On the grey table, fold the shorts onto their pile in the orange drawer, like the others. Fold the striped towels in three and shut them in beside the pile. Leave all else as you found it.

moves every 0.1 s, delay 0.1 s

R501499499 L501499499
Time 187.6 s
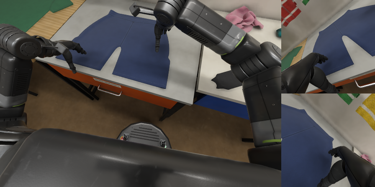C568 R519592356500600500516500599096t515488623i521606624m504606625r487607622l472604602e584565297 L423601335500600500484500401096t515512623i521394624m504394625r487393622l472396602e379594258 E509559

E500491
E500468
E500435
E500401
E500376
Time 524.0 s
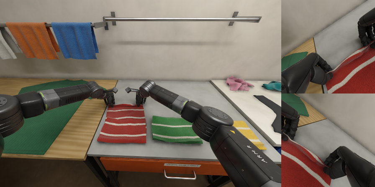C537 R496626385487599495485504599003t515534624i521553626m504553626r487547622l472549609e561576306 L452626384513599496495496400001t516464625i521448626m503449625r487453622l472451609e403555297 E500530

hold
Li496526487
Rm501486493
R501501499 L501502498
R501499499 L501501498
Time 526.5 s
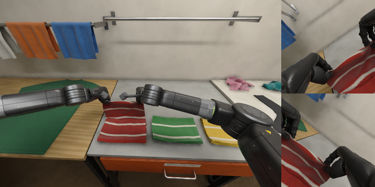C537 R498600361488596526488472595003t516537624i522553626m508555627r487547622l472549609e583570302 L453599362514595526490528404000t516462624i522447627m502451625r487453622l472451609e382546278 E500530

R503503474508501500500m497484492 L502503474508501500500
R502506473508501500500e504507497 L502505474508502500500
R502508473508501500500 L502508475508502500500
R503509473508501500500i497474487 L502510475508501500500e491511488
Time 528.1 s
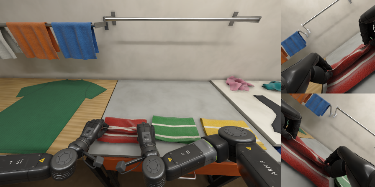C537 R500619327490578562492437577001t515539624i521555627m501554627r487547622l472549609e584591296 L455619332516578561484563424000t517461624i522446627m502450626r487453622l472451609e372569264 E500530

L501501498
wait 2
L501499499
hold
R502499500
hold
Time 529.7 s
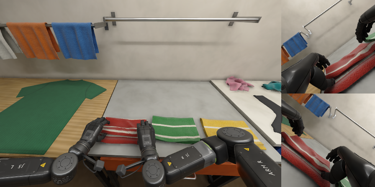C537 R500620326490576565492435575051t516514625i521580627m504579626r487579623l472583610e583592296 L455620331516576563484565426052t515487625i521419625m504420626r487421623l472416610e372571264 E500530

R501497497502500500500t499496500 L500496498502500500500t499503500m500497500
R501496497502500500500 L500496497502500500500t499503500
R501496497503500500500t499497500 L500496497503500500500
R501496496503500500500 L501496497503500500500
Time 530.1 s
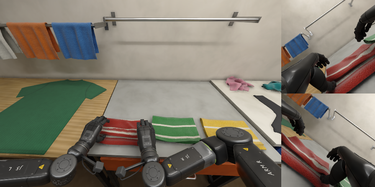C537 R500619325491574567492433574061t515508624i521584626m504585625r488584622l473587609e583592296 L455618330516574565484567428061t515491624i521415625m504415625r488416621l472413609e372571263 E500530

R501496495503500500500 L501495496503500500500
R501495495503500500500t500500499 L500495495503500500500t500499500
R501496494503500500500t500502500 L500496494503500500500t500498500
R501496493504500500500 L500496493504500500500
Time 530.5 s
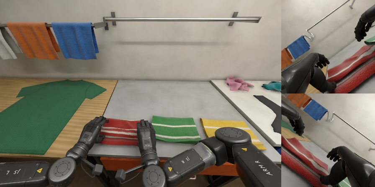C537 R500617324491571570492430571063t515507624i521584626m504585625r488585622l473587609e582592296 L454617329516571569485570431062t515493624i521415625m504415625r488415621l472413609e371571262 E500530

R502496492504500500500 L500496492504500500500
R502496491504500500500t500501500e499507497 L499495491504500500500
R502496488504500500500e499511495 L499495490504500500500
R502496487505500500500e499512495 L498496488505500500500
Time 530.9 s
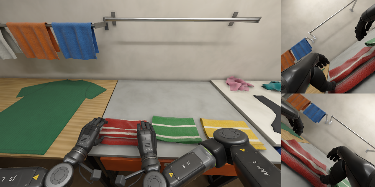C537 R500615321491567574492426567061t515509624i521584626m504585625r488585622l473587609e581594296 L454615326516567572485574435061t515491624i521415625m504415625r488415621l472413609e370572260 E500530

R503496486505500500500e499512494 L499496487505500500500
R503496487505500500500e499511494 L499496487505500500500
R502496487504500500500e499511494 L499496488504500500500
R502497489503500500500e499511494 L499496490503500500500
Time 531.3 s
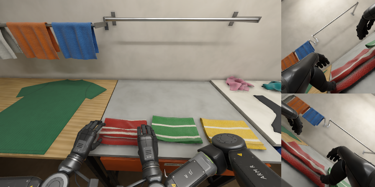C537 R501614315491561578491421561060t515509624i521584626m504585625r488585622l473587609e580600293 L453613321516561577485579441061t515491624i521415625m504415625r488415621l472413609e369573256 E500530

R502498492502500500500e500510494 L499497492502500500500
R502498495502500500500e501509494 L500498495502501500500
Re501505496
R501499499 L501499499500500500500
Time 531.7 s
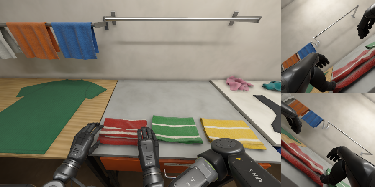C537 R501613313491559580491419559060t515509624i521584626m504585625r488585622l473587609e581603291 L452612318517559579485581443061t515491624i521415625m504415625r488415621l472413609e369573255 E500530

hold
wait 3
L501499500
L501500501
hold
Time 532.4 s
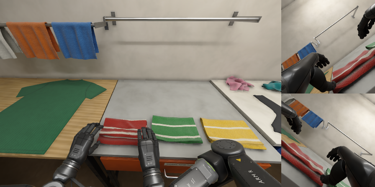C537 R501613312491559580491419558060t515509624i521584626m504585625r488585622l473587609e581603290 L452612318517559579485581443061t515491624i521415625m504415625r488415621l472413609e368573255 E500530

hold
hold
R502493515499500499500e507496499 L502493511499500501500e501493506
R502488531497500498500 L502487521498500503500
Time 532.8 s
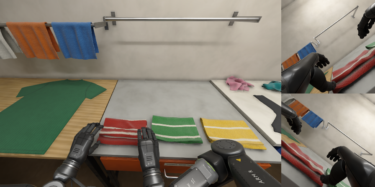C537 R501612315491559580491420559060t515509624i521584626m504585625r488585622l473587609e582603290 L452612320517560579485580442061t515491624i521415625m504415625r488415621l472413609e369573256 E500530

R503487535496501497500 L503486525497500503500
R502490529496500497500 L503490522495499503500
R500492523493500499500e504486507 L503492519492499502500
R499494518489500500500 L504494515489500501500
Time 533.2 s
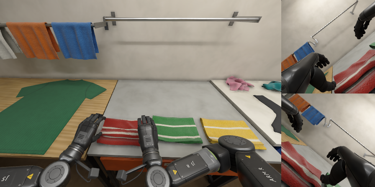C537 R502608326494564576488423563060t515509624i521584626m504585625r488585622l473587609e585598292 L453608329514565575482576438061t515491624i521415625m504415625r488415621l472413609e369570259 E500530

R499495516487500501500 L505495514488500501500
R500495515487500501500 L506495514487500501500
R500496513487500501500 L507496512487500501500
R499496511488500501500 L506496511487500501500e506484513
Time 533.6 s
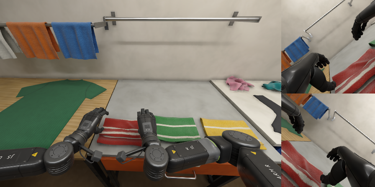C537 R501607333493577563489436576060t515509624i521584626m504585625r488585622l473587609e586594294 L455607335513577562481564425061t515491624i521415625m504415625r488415621l472413609e371565263 E500530

R499496509488500501500 L506496509487500500500e507483513
R500496506487500501500 L505496507487500500500
R500497504487500500500 L505497504487500501500
R500497502488500501500e498491505 L504498503488500501500
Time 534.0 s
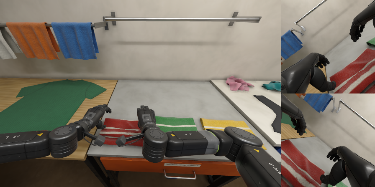C537 R500607336493588548490452587060t515509624i521584626m504585625r488585622l473587609e585591295 L457607338512588546481548414061t515491624i521415625m504415625r488415621l472413609e373559268 E500530

R500498500487500501500 L504499500488500501500
R500499497487500501500 L504499498487500501500
R500500495487499500500 L505499495487500500500
R500501494487500500500 L504501494487500500500
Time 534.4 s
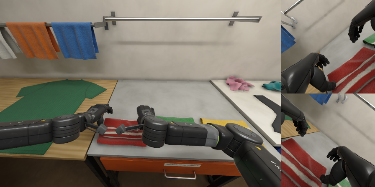C537 R500607335492595530490469595060t515509624i521584626m504585625r488585622l473587609e584588297 L458607337511595529480531407061t515491624i521415625m504415625r488415621l472413609e375554271 E500530

R500502493488500501500 L503502492487500501500
R500503493488500501500 L503503492487500501500e507487507
R501505493487500501500 L504504492487500501500
R500506493487500501500 L503505493487500501500
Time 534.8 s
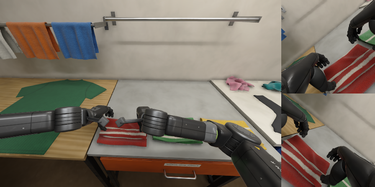C537 R500609332491599513490487599060t515509624i521584626m504585625r488585622l473587609e583588297 L459609334511599511480513403061t515491624i521415625m504415625r488415621l472413609e377549273 E500530

R500509494487500500500 L502509494487500501500
R500512495487500500500 L501512495487500500500
R501520496487500501500 L501520496487500500500
R501525495488500501500 L501525496488500501500
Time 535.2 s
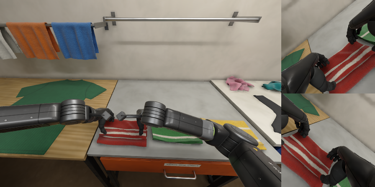C537 R499614329490599493490506599060t515509624i521584626m504585625r488585622l473587609e581590297 L460614331510599492480494402061t515491624i521415625m504415625r488415621l472413609e380547276 E500530

R501518492492500500500e502507497 L500519492493500501500
R501506489e502502499 L500506489
R501500488e502501499 L500499487500500500500
R500499488e501502498 L500498488
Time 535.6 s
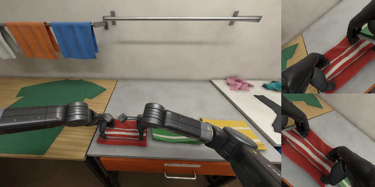C537 R499620325490598484490515598060t515509624i521584626m504585625r488585622l473587609e582593295 L459620327509598483480486403061t515491624i521415625m504415625r488415621l472413609e381549278 E500530

R500499488e500502499 L500499488
R500499488 L500499488
R500498488 L501498487
R500497487 L501497488
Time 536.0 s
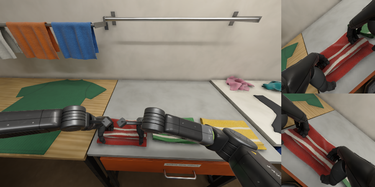C537 R499620321490598484490515598060t515509624i521584626m504585625r488585622l473587609e582594295 L459620323509598483480486403061t515491624i521415625m504415625r488415621l472413609e379550276 E500530

R500497487 L500497488
R500497487 L500496487e497496495
R500496487 L500496487
R501496487 L501496487
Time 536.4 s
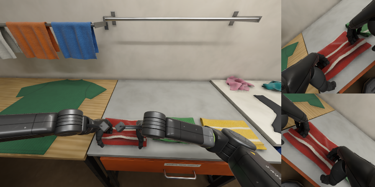C537 R499619316490598484490515598060t515509624i521584626m504585625r488585622l473587609e581594295 L459619318509598484480486403061t515491624i521415625m504415625r488415621l472413609e378549274 E500530

R501495488e501495501 L501495488
R500494488e501491503 L500494488
R500492488e501489505 L500492488
R501491489e500489506 L500491489
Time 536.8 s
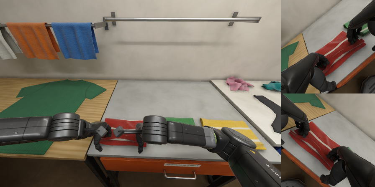C537 R498617311490598484490515598060t515509624i521584626m504585625r488585622l473587609e581593296 L459618313509598484480486403061t515491624i521415625m504415625r488415621l472413609e376548272 E500530

R501487491e501483508 L501487491
R501483493e501476509 L501483493
R500478496e501471510 L501478495
R500476498e501470510 L501476498
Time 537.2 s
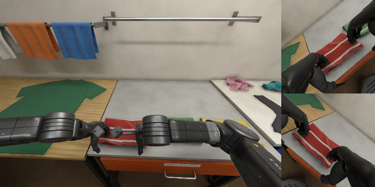C537 R498612308490598484490515598060t515509624i521584626m504585625r488585622l473587609e581586299 L459612310509598484480486403061t515491624i521415625m504415625r488415621l472413609e375547269 E500530

R501483499e501480506 L501483499
hold
L501498499
R501499499
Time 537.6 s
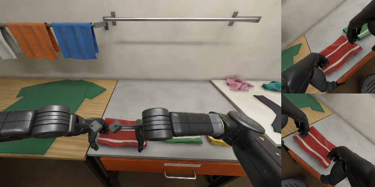C537 R498606308490598484490515598060t515509624i521584626m504585625r488585622l473587609e581578301 L459606310509598483480486403061t515491624i521415625m504415625r488415621l472413609e375544268 E500530

hold
B498502500
B491510499
B482520497
B473530495
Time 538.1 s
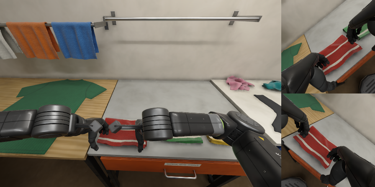C537 R498607307489598484490515598060t515509624i521584626m504585625r488585622l473587609e580578300 L458606309509598483480485403061t515491624i521415625m504415625r488415621l472413609e373544267 E500530

B466538494
B461543494
B460545493
B460545493
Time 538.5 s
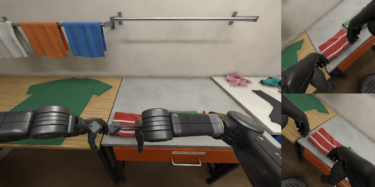C537 R498606307490598484490515598060t515509624i521584626m504585625r488585622l473587609e581578302 L458606309509598484480486403061t515491624i521415625m504415625r488415621l472413609e375544268 E500530

B463541494
B468535495
B476527496
B485517497
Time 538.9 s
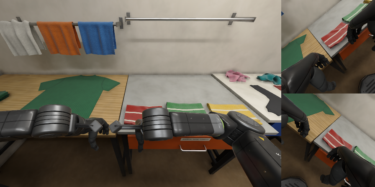C537 R499606308490598484490515598060t515509624i521584626m504585625r488585622l473587609e582578302 L459606310509598483480486403061t515491624i521415625m504415625r488415621l472413609e376544269 E500530

hold
hold
hold
hold
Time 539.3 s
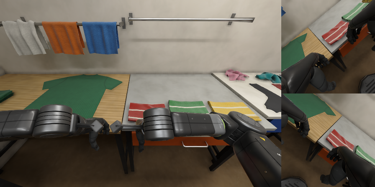C537 R499606308490598484490515598060t515509624i521584626m504585625r488585622l473587609e583578302 L459606310509598484480486403061t515491624i521415625m504415625r488415621l472413609e376544269 E500530

hold
hold
hold
hold
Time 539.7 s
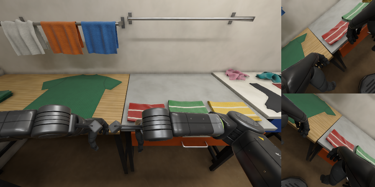C537 R498606308490598484490515598060t515509624i521584626m504585625r488585622l473587609e581578302 L459606310509598483480486403061t515491624i521415625m504415625r488415621l472413609e375544268 E500530

hold
R501499499 E493510
E477535
E458563
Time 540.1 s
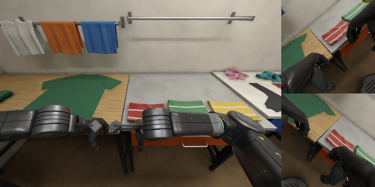C538 R498606308490598484490515598060t515509624i521584626m504585625r488585622l473587609e581578302 L458606309509598483480485403061t515491624i521415625m504415625r488415621l472413609e374544267 E500530

E448580
E451575
E468549
hold
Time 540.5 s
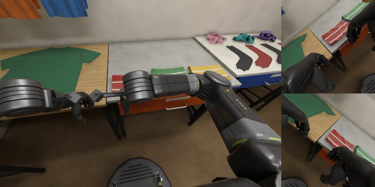C554 R483601309493598482471515595060t515509624i521584626m504585625r488585622l473587609e566572319 L444601303512598485499485401061t515491624i521415625m504415625r488415621l472413609e369538246 E489547

hold
hold
hold
hold
hold
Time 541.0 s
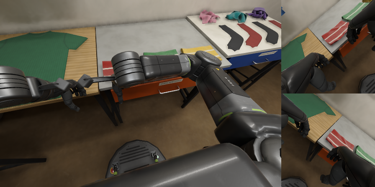C559 R479599309494598482466515593060t515509624i521584626m504585625r488585622l473587609e561571323 L440599301513598486505485401061t515491624i521415625m504415625r488415621l472413609e369537239 E486552

R512515503504500500500t500504500i500497500m500497500r500497500l500497500e518495500
R524531508507500501500t500505500i500496500m500495500r500495500l500496500e534501495
R531538510509500501500i500496500l500496500e542511491
R532537509509500501500t500505500m500499500e539516487
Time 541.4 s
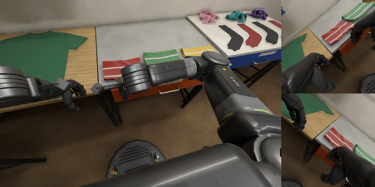C559 R485608311494599488466509594053t515513624i521581626m504581626r488581622l473583610e568570323 L440599301513598486505485401061t515491624i521415625m504415625r488415621l472413609e369537240 E486552

R531535509509500501500t501515498i500493499m500496499e538517484
R530532509508501501500t500499500i500499500m500499500e539520480
R531530509509501501500t500496500e539517478
R531527509510501501500e537510478
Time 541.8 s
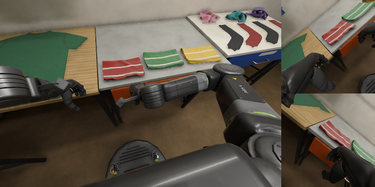C559 R497623316492600501466497594044t515519624i521577625m504579625r488580622l473582610e584578316 L440599301513598486505485401061t515491624i521415625m504415625r488415621l472413609e369537239 E486552

R532526508512501502500
R533524507514501504500
R535523506516502504500
R537521505517502504500
